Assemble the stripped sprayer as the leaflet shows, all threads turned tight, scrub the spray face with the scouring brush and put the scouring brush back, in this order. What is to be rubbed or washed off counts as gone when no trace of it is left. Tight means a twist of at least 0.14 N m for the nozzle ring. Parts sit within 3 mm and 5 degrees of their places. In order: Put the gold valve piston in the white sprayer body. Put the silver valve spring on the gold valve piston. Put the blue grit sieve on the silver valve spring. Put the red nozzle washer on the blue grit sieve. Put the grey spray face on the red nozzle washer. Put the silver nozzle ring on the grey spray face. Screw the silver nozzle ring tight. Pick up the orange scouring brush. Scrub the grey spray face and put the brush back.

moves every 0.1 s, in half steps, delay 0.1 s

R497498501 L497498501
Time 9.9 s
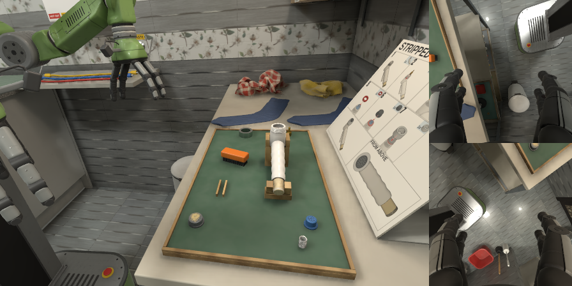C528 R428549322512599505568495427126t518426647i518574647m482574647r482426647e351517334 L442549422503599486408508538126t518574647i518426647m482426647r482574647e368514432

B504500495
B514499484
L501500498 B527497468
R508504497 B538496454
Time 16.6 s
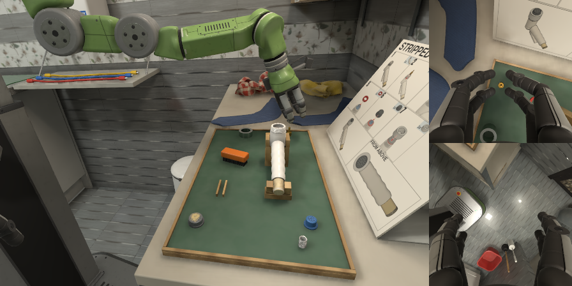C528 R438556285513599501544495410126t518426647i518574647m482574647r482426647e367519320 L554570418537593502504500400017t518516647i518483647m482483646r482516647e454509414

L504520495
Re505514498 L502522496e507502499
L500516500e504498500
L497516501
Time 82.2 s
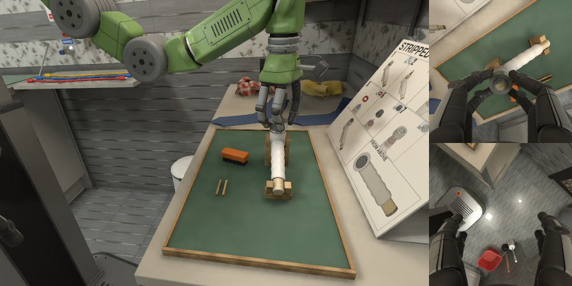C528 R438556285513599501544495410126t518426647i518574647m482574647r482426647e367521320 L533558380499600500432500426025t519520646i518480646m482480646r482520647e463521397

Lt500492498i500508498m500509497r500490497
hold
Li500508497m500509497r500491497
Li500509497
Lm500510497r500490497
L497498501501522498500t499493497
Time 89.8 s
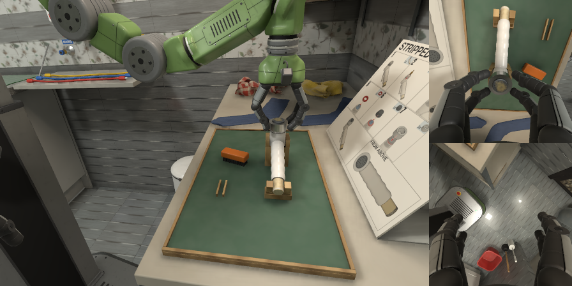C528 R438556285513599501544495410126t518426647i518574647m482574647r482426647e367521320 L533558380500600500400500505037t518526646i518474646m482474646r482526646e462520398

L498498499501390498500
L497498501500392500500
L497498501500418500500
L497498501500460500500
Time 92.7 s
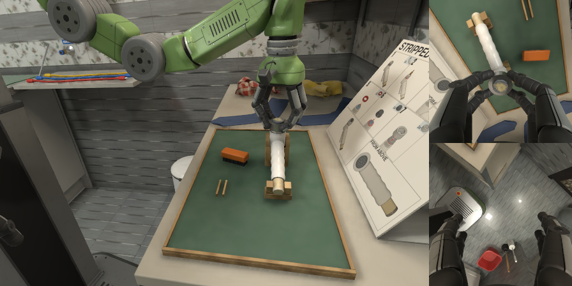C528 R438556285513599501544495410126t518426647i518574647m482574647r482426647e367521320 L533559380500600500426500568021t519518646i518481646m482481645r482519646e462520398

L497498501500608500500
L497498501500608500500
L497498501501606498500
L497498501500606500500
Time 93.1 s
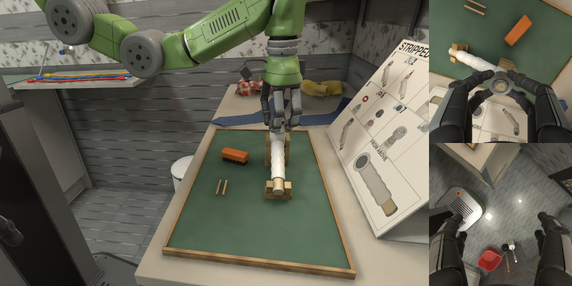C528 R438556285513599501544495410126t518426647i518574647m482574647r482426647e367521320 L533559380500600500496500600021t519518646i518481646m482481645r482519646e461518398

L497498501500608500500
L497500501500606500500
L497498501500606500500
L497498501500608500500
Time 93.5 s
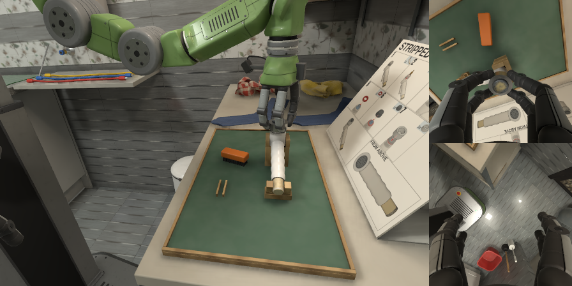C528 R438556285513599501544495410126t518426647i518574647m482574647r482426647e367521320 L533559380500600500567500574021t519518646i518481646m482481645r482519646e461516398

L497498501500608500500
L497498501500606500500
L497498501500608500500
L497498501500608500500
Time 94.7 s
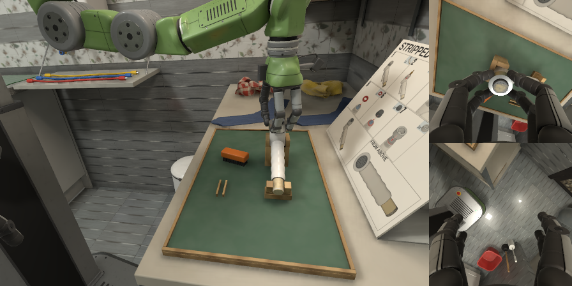C528 R438556285513599501544495410126t518426647i518574647m482574647r482426647e367521320 L533559380500600501506501400021t519518646i518482646m482481645r482519646e459508398

L497498501500596500500
L497498501500586500500t499493498i501511496m501509497r501489496
L498498499500566500500t499492497i501513495m501511496r501487495
L498498499500550500500i501513495m501511496r501487495
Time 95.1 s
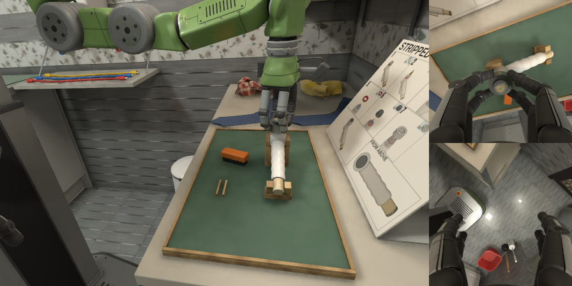C528 R438556285513599501544495410126t518426647i518574647m482574647r482426647e367521320 L533559380500600500444500417021t519518646i518481646m482482645r482519646e459505398

L497498501500534500500i501513496m501511496r501486495
L497498501500524500500t498494498i501512496m501511496r501485495
Li501512496m501510496r501486494
Li501512496m501510497r501486495
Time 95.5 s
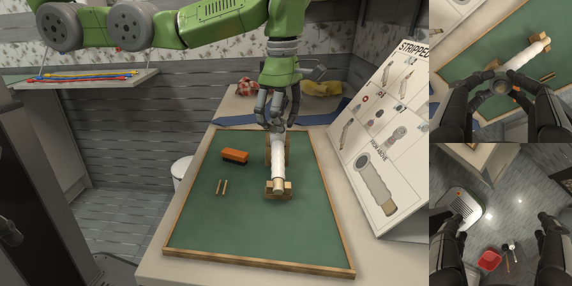C528 R438556285513599501544495410126t518426647i518574647m482574647r482426647e367521320 L533559380500600500427500431019t520516645i518482645m482483645r482519646e458504398

Li502512496m502510497r502486495
Li502512496m502510497r502486495
Lt499496498i501509497m501507497r501489496
Lt499499499i500503499m500503499r500496499
L500496500t500501500i500499500m500499500r500501500
Lt500501500i500499500r500501500
L498494499t500502500i500498500m500498500r500501500
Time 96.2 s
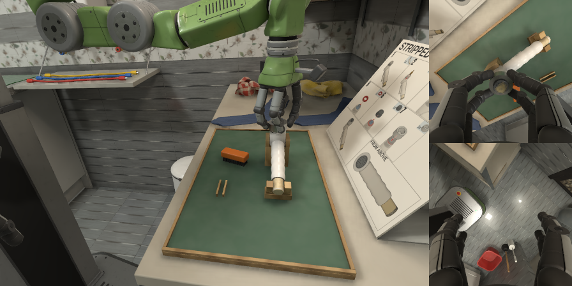C528 R438556286513599501544495410126t518426647i518574647m482574647r482426647e367521320 L533559380500600500427500431022t520518645i518481646m482481645r482521646e458504398

L497478501t500502500i500498500m500498500r500502500
L492460503498500499500t499506500i500494500m500494500r500505500
Re503502499 L466452510495494493500t498511500i500491500m500490500r500509500e461492512
L436464517491488487500t498509501i500493501m500491501r500506500
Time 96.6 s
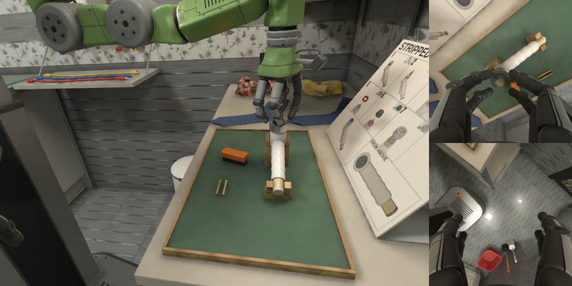C528 R438556285512599501544496410126t518426647i518574647m482574647r482426647e367521320 L532553380501600499427501431030t520523646i518477646m482477646r482524646e458502398

L413488522486484482500t499505501m500495501r500504500
L406518523485480481500i500498501
L416546521483480480500
L434566517483480480500
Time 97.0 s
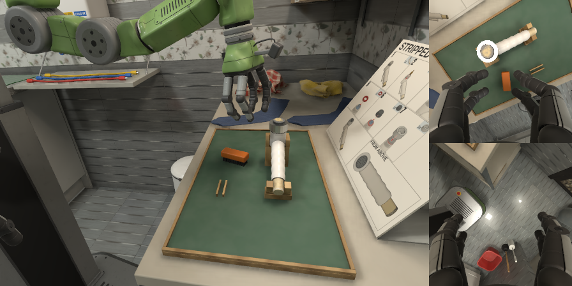C528 R438556286513599501544495410126t518426647i518574647m482574647r482426647e367521320 L516553384516598491436503423044t518530647i518471647m482470647r482530646e437510405

L454578511484482483500
L471576508485486486500
L487562505490492493500
L492546503
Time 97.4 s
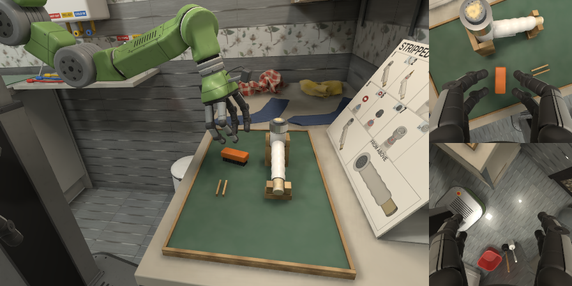C528 R438556285513599501544496410126t518426647i518574647m482574647r482426647e367521320 L508568386528594482446501416044t518530647i518470647m482470647r482530646e417523410

L497524501
hold
hold
hold
hold
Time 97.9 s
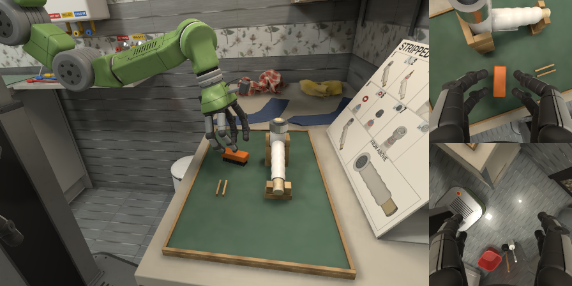C528 R438556285513599501544495410126t518426647i518574647m482574647r482426647e367521320 L508573386529594482446500416044t518530647i518470647m482470647r482530646e415526410

L498510504e500516500
L498520504e497518501
L498524504e497512501
L499518502e497502501
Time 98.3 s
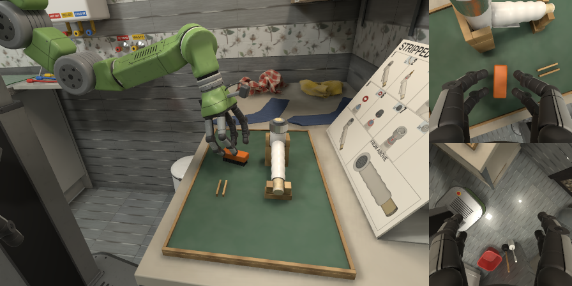C528 R438556285513599501544495410126t518426647i518574647m482574647r482426647e368522320 L508575386529594482446500416044t518530647i518470647m482470647r482530646e414528410

L497520501
L497518501
L497514501
L498510499
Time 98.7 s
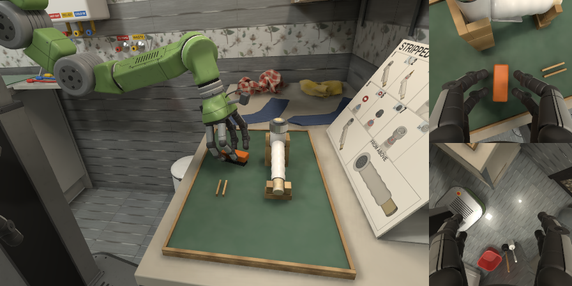C528 R438556285513599501544495410126t518426647i518574647m482574647r482426647e368522320 L508580387529594482446500416044t518530647i518470647m482470647r482530646e414529410

hold
hold
hold
Lt500495500i500506500m500506500r500495500
Lt500489500i500512500m500511500r500489500
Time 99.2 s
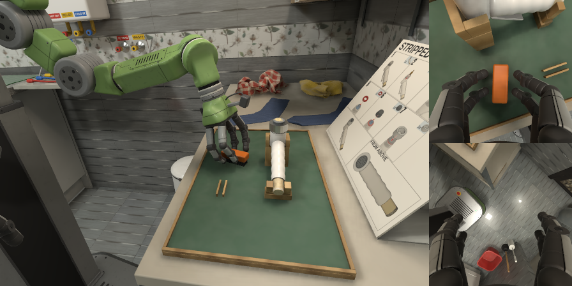C528 R438556285513599501544495410126t518426647i518574647m482574647r482426647e368522320 L508581386529594482446500416044t518530647i518471647m482471647r482530646e414529410

L499500502t500488500i500512500m500512500r500489500
Lt500498500i500502500m500502500r500499500
Lt500494497i500511496m500510496r500491497
Lt500485493i500522490m500522490r500479491
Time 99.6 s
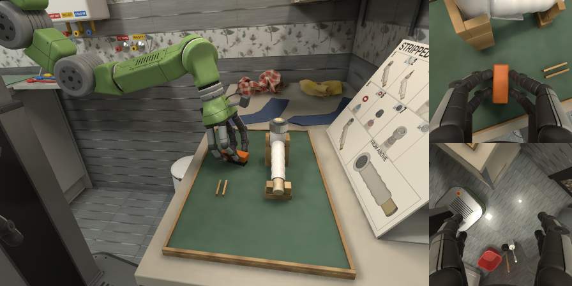C528 R438556285513599501544495410126t518426647i518574647m482574647r482426647e368522320 L508581386529594482446500416027t518522647i518479647m482479647r482522646e414529410

Lt500477490i500532484m500531485r500469485
Li500530485r500470486
Lt500479491
Lr500471487
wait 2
L497478501
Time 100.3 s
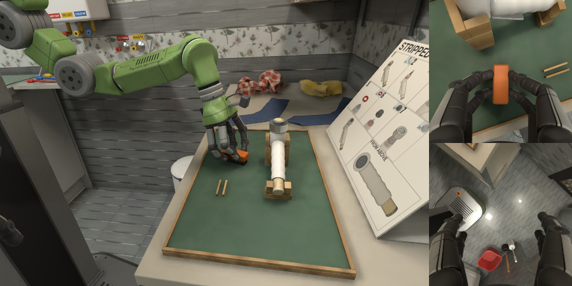C528 R438556285513599501544495410126t518426647i518574647m482574647r482426647e368522320 L508581386529594482446500416022t518519646i518481646m482482645r482519645e414529410

L498454499500498500500
L503430499500492500500
L506416496500486500500
L513408495500482500500
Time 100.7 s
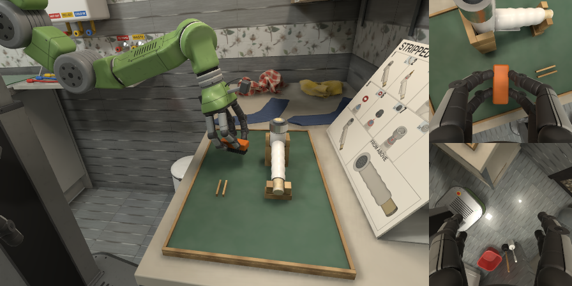C528 R438556285513599501544495410126t518426647i518574647m482574647r482426647e368522320 L508570386529594483450500414022t518519646i518481646m482482645r482519645e415527410

L523406494500480500500
L536410491500480500500
L546418487500480500500
L560432483500482500500
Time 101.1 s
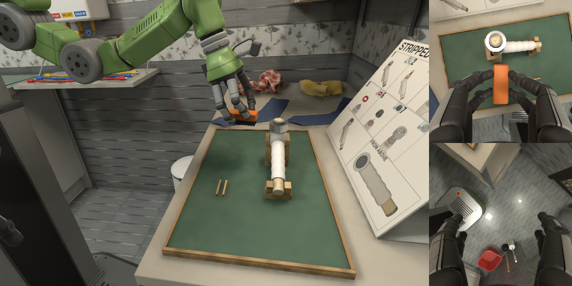C528 R438556285513599501544495410126t518426647i518574647m482574647r482426647e368522320 L514551385532594487463500407022t518519646i518481646m482482645r482519645e422521408

L570448481500482500500
L570478481500484500500
L562504484501488498500
L538524490
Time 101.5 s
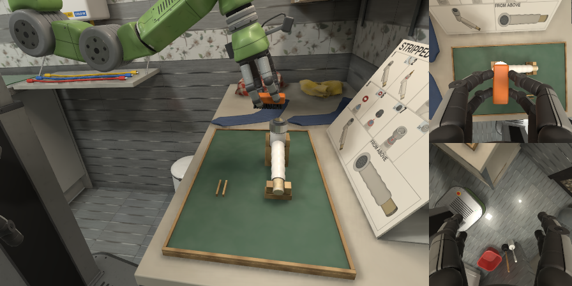C528 R438556285513599501544495410126t518426647i518574647m482574647r482426647e368522320 L529544381532594492474500403022t518519646i518481646m482482645r482519645e438514404

L517528497499498497500
L502520501
L497506501
hold
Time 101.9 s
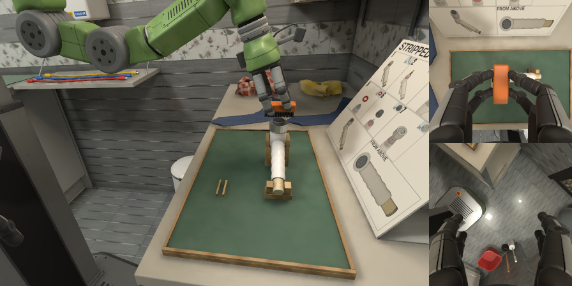C528 R438556286513599501544495410126t518426647i518574647m482574647r482426647e367522320 L533548380533594492476500403022t518519646i518481646m482482645r482519645e442515403

hold
hold
hold
L497506501
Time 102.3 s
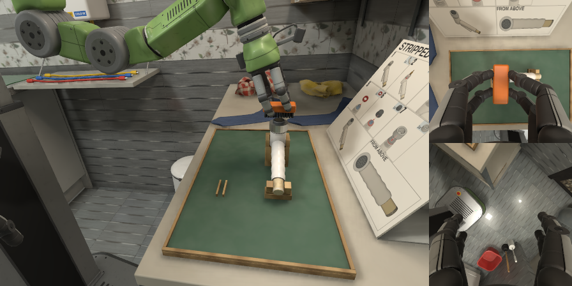C528 R438556285513599501544496410126t518426647i518574647m482574647r482426647e368522320 L533548380533594492476500403022t518519646i518481646m482482645r482519645e441515403

L497512501
L497514501
L502510501m500528487
L514504498
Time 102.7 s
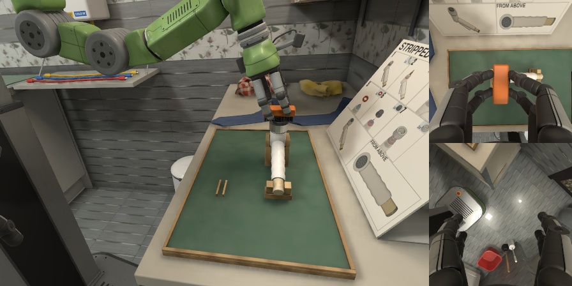C528 R438556286513599501544495410126t518426647i518574647m482574647r482426647e367522320 L533551380533594492476500403022t518519646i518481646m482482645r482519645e441516403

L523502498
L507502504
L481502511
L463502511
